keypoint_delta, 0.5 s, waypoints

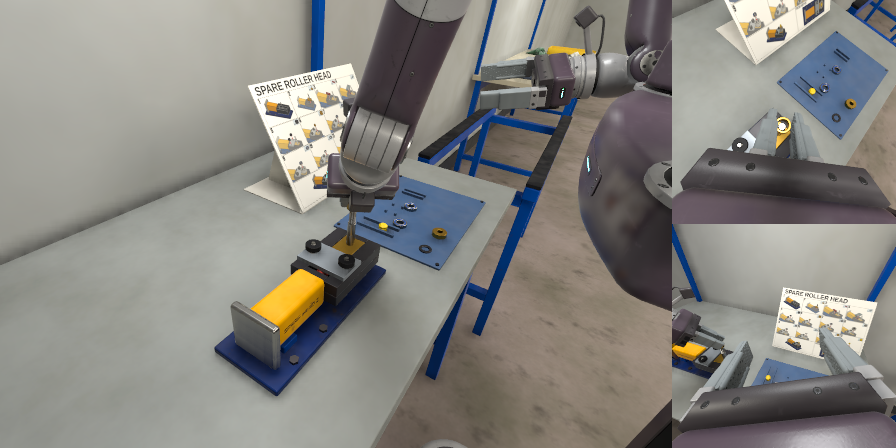R 273 130 668, -92 22 32, 26 -25 93, 94. L 47 290 529, -2 72 70, 100 0 2, 21. Base. Camera 448, 3 54 84, 100 -6 0

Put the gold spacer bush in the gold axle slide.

R500500500500500500500500500 L500513500492500500510500500
